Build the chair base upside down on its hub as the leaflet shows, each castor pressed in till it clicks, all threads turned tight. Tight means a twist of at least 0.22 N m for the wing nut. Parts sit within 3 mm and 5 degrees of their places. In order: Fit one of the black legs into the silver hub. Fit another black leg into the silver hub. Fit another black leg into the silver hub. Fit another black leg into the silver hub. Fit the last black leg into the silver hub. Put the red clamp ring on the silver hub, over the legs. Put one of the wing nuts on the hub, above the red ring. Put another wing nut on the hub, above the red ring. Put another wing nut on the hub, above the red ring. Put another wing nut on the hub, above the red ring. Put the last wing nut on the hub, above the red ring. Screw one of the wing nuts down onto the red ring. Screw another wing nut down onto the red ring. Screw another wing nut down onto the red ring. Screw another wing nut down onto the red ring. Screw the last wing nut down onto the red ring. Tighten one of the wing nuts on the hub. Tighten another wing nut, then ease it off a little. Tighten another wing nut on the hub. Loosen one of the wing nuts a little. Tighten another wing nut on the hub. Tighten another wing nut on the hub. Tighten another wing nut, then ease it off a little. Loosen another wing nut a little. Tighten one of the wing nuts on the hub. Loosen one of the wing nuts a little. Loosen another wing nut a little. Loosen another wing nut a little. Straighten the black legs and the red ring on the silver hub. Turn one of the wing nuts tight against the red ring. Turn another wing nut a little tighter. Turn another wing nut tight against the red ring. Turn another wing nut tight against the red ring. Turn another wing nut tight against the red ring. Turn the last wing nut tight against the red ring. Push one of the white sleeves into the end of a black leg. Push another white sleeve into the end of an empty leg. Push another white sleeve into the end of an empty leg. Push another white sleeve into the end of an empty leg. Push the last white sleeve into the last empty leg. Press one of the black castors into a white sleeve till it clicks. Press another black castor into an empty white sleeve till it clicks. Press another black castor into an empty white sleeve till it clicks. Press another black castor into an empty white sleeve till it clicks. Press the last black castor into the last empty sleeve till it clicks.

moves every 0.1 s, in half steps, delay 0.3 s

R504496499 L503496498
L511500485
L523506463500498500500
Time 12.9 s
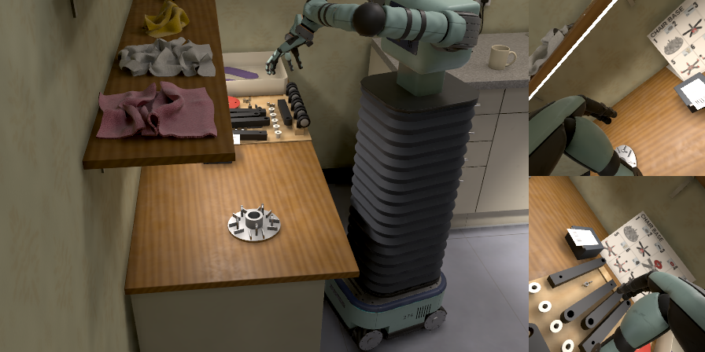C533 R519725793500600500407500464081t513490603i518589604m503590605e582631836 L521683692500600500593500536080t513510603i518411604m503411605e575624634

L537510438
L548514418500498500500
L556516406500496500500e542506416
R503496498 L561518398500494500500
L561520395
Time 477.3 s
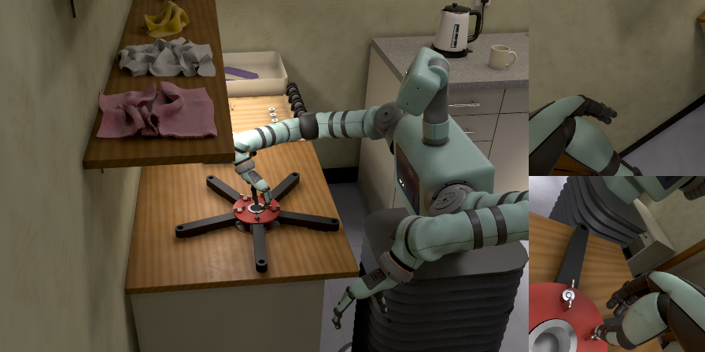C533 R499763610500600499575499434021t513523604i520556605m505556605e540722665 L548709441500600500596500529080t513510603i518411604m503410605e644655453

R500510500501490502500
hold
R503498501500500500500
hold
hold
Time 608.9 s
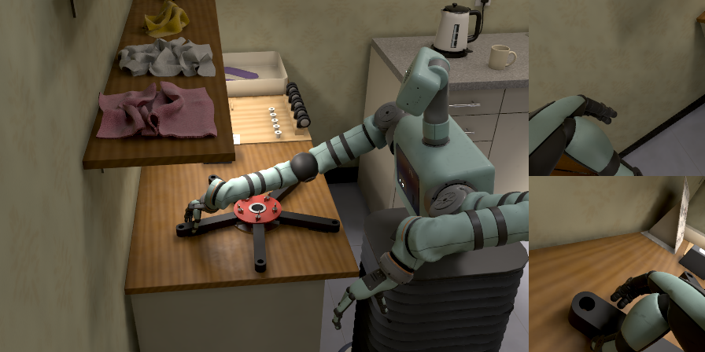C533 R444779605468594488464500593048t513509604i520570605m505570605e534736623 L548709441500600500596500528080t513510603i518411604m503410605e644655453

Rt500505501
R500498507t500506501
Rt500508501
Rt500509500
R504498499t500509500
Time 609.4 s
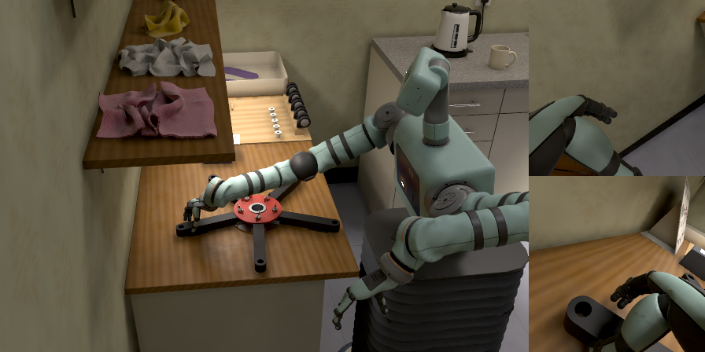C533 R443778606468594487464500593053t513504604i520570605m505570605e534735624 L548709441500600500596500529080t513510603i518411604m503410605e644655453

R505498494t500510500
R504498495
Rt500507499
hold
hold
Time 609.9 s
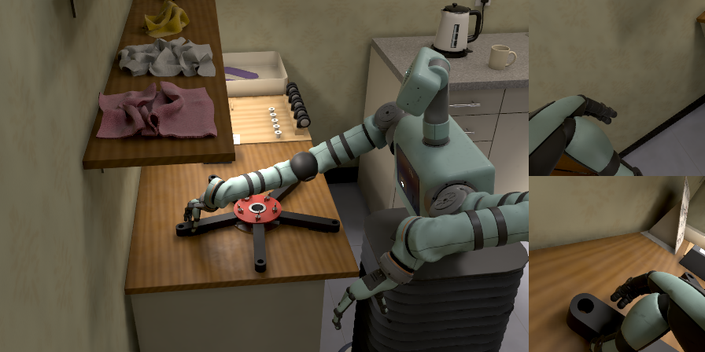C533 R444779605468594488464500593048t513509605i520570605m505570605e534736623 L548709441500600500596500528080t513510603i518411604m503410605e644655453

R502484503
R502468503t500504500
R502452503e492488510
R505444507500498500500
R509446520502486499500t500498500
R511452534504470495500t500496500
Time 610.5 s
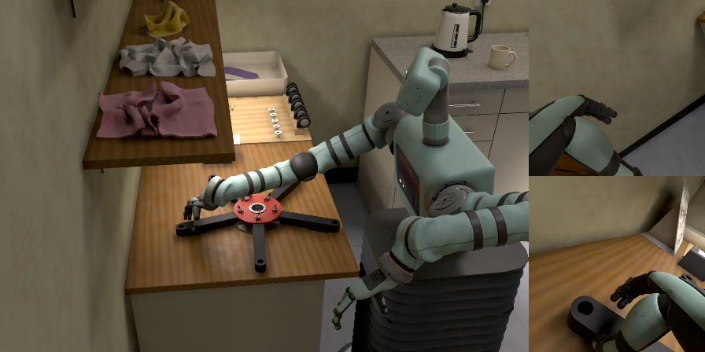C533 R444776605468594488464500593047t512510604i520570605m505570605e534735623 L548709441500600500596500528080t513510603i518411604m503410605e644655453

R515466553504456492500t500496500
R518480565506446491500t500497500
R519490574508438490500
R522496577509434492500e532484604
R522496577509432492500e535478597
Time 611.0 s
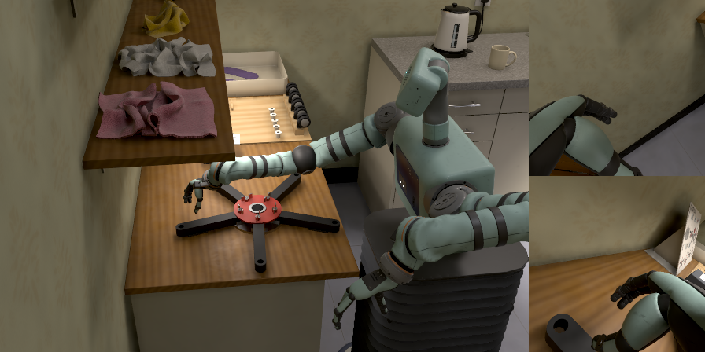C533 R446763612474595484445499583047t513510604i520570605m505570605e535736637 L548709441500600500596500528080t513510603i518411604m503410605e644655453

R522496577510432493500
R522496577511432495500
R522496577511432498500
R523498576511432498500
R523498576512434499500
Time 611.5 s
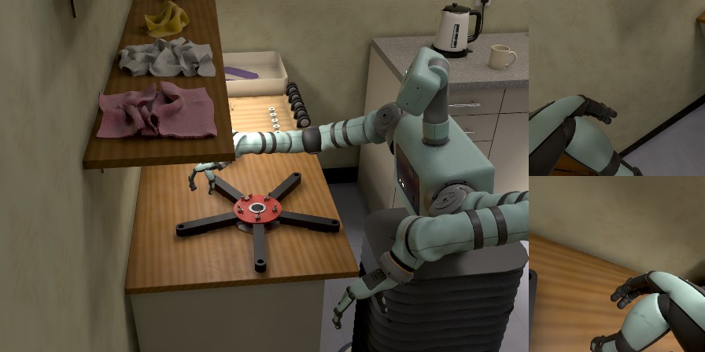C533 R452762633493598483406499535048t512509604i520570605m505570605e544733663 L548709441500600500596500528080t513510603i518411604m503410605e644655453

R522498575511434502500
R523500572511436502500
R520512564509444503500
R516528552508452504500
R513536533505468504500
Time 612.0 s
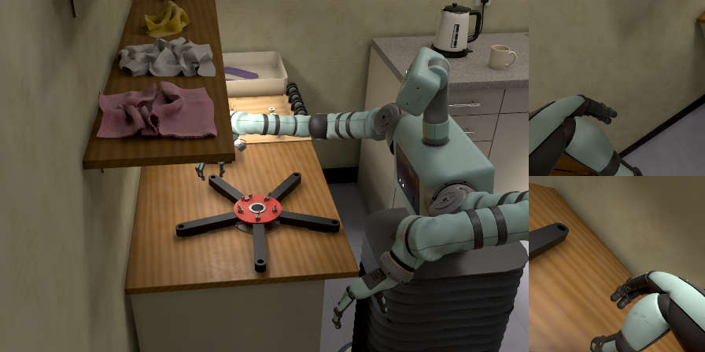C533 R458762654501600494404500471048t512509604i520570605m505570605e551727675 L548709441500600500596500528080t513510603i518411604m503410605e644655453

R509536516504484502500
R505520507
R503504501
hold
hold
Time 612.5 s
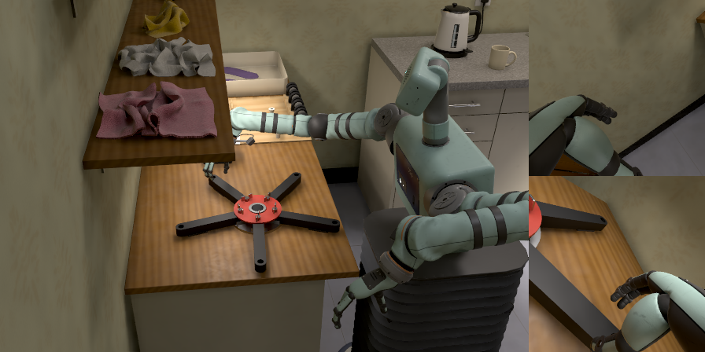C533 R462770666499600500422499438048t512509604i520570605m505570605e551728674 L548709441500600500596500528080t513510603i518411604m503410605e644655453

R502510499
R500522500
R501522502
R503518501
R503514498
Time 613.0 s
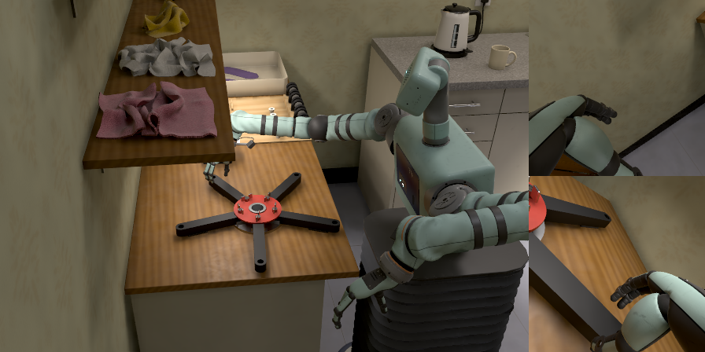C533 R462773666499600500422500438048t512509604i520570605m505570605e551729674 L548709441500600500596500528080t513510603i518411604m503410605e644655453

R504510499
R509504506
R514500510
R514496510
R513496508
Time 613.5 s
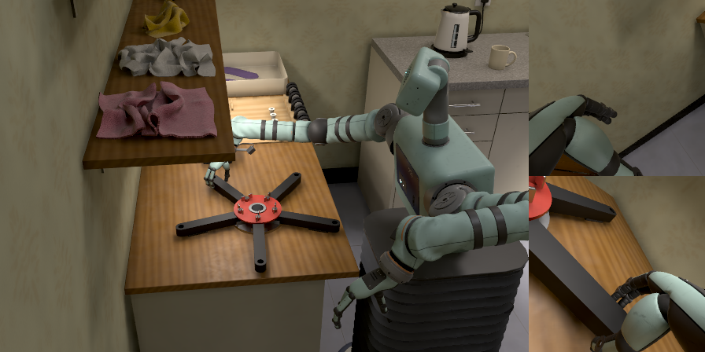C533 R462778666500600500422500438048t512509604i520570605m505570605e551731672 L548709441500600500596500528080t513510603i518411604m503410605e644655453

R510498508
R509498506i500497500m500497500
Ri500496500m500496500
R508498504i500495500m500495500
Ri500494500m500494499
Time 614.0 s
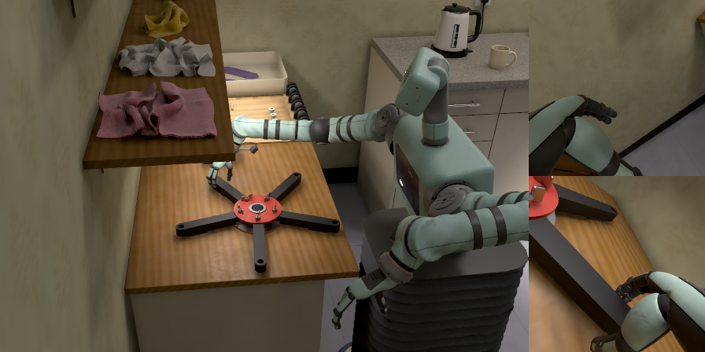C533 R464779668499600500422500438052t512509604i520573605m505573605e553732675 L548709441500600500596500529080t513510603i518411604m503410605e644655453

R505498504501500497500i499493500m500493499
R500498500i499492500m500492499
R498498497
R498496497i500493500m500493499
hold
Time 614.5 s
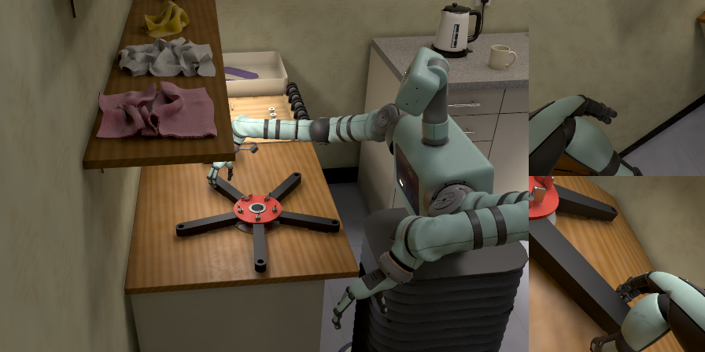C533 R465778668500600500422500438052t512509604i520573605m505573605e554732675 L548709441500600500596500529080t513510603i518411604m503410605e644655453

R504498502
hold
R504494502m500497500
R504484502
R506470501i499497500
R506452501m500498500
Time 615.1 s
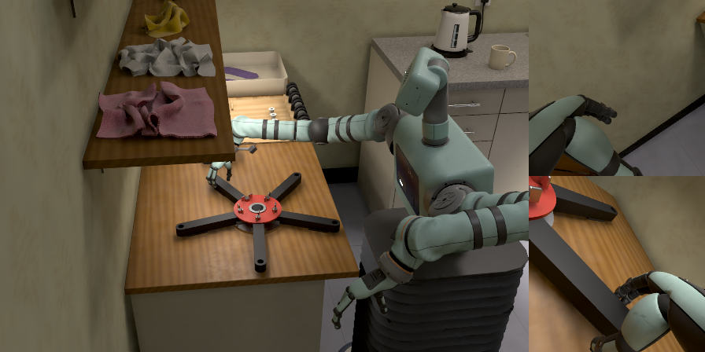C533 R464778667500600500422500438047t512509604i520568605m505568605e552732674 L548709441500600500596500528080t513510603i518411604m503410605e644655453

R508442502500502500500i500497500
R523444501498512501500i500501500m500501500
R543452502500524500500i501503500m500503500
R568468504500536500500i500504500
R591482505498550501500
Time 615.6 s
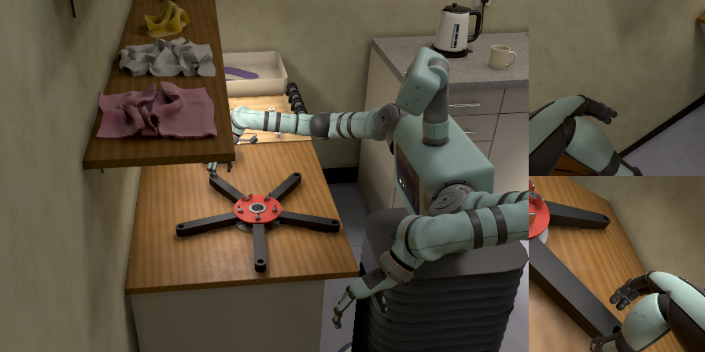C533 R465768668500600500420500440045t512509604i520566605m505567605e553728677 L548709441500600500596500528080t513510603i518411604m503410605e644655453

R607492504498558501500i500501500e612470561
R618498502497564499500e609464549
R619498501497566499500e601460538
R619498501499566498500e590468525
R615500501499564498500e581480515
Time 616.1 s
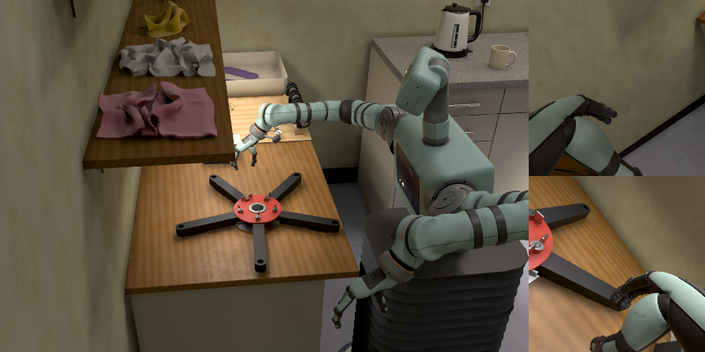C533 R488762669499600501402500480048t512509604i520570605m506569605e578723694 L548709441500600500596500528080t513510603i518411604m503410605e644655453

R607502504500560500500e571490507
R591514505500552500500
R571530505499542498500
R543538502501526497500
R522538500502512499500
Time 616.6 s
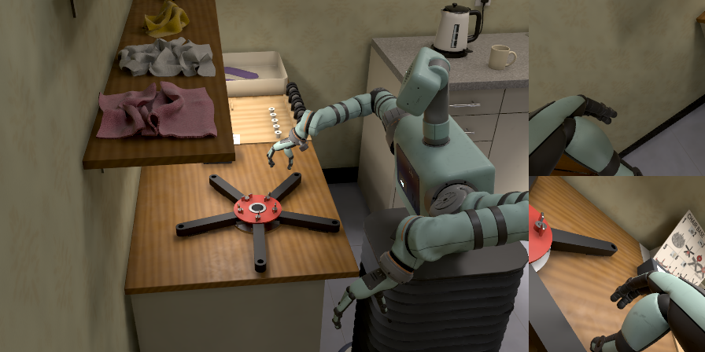C533 R519763669499600500408499538048t513509604i520570605m505570605e603716700 L548709441500600500596500529080t513510603i518411604m503410605e644655453

R510522500
hold
hold
hold
R500506500
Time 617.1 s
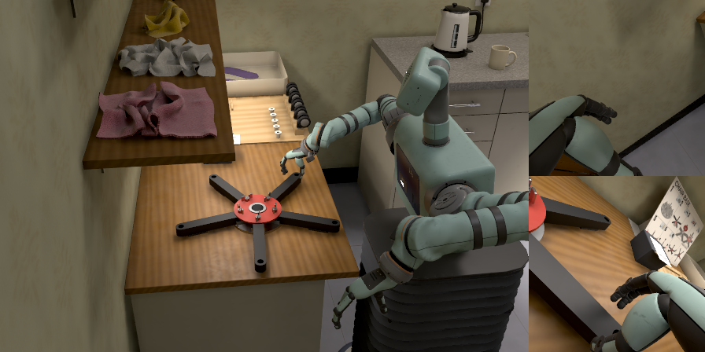C533 R527772670499600500415499553048t512509604i520570605m505570605e610721698 L548709441500600500596500528080t513510603i518411604m503410605e643655453

R501518497499502498500
R501520497
R501518497
R502514499
R504510499
R509504496
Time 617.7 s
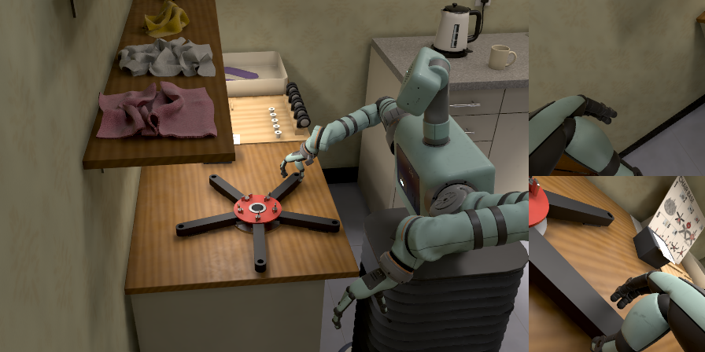C533 R527775669500600500416500554048t513509604i520570605m505570605e609724698 L548709441500600500596500528080t513510603i518411604m503410605e643655453

R514500493
R513498491
R512498492
R513498494
hold
